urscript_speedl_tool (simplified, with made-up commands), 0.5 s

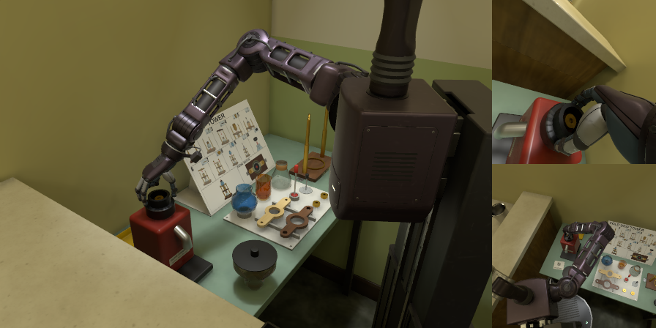R -229 608 881, 1 100 0, -91 0 -42, 64, tips 13 1 104, 20 78 105, 5 78 105, -9 34 56, -18 33 50. Base. Camera 860, 0 50 87, 100 0 0

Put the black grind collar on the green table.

speedl(in_tool([0.000, -0.002, 0.000, 0.01, 0.00, 0.89]), a=5)
rq_move(52)
set_thumb([0.000, 0.000, 0.000])
set_index([0.000, 0.000, 0.000])
set_middle([0.000, 0.000, 0.000])
set_ring([0.000, 0.000, 0.000])
set_little([0.000, 0.000, 0.000])
set_base([0.000, 0.000, 0.000])
